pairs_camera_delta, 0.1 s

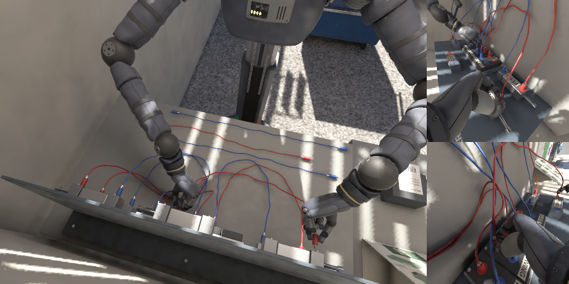R -106 215 777, -35 90 25, 94 32 14, 2, tips 15 34 124, 16 57 126, 7 45 63, -10 43 56, -22 41 51. L 263 243 618, -2 98 21, 91 11 -41, 2, tips 15 -35 125, 16 -59 127, 7 -45 62, -10 -43 56, -22 -42 51. Base. Camera 848, -1 -48 -88

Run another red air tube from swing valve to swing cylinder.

R: position x=+0 y=-2 z=+0 rotation rx=-0.1 ry=+0.0 rz=+0.0 grip=-1 thumb thumb_x=+1 thumb_y=+9 thumb_z=-3 index index_x=+1 index_y=-8 index_z=-3 middle middle_x=+0 middle_y=+0 middle_z=+0 ring ring_x=+0 ring_y=+0 ring_z=+0 little little_x=+1 little_y=-1 little_z=+0 | L: position x=+0 y=-2 z=+0 rotation rx=-0.1 ry=+0.0 rz=+0.0 grip=-2 thumb thumb_x=+0 thumb_y=-9 thumb_z=-2 index index_x=+1 index_y=+10 index_z=-3 middle middle_x=+0 middle_y=+0 middle_z=+1 ring ring_x=+0 ring_y=+0 ring_z=+1 little little_x=+0 little_y=+1 little_z=+0 | base forward=+0 left=+0 turn_left=+0.0
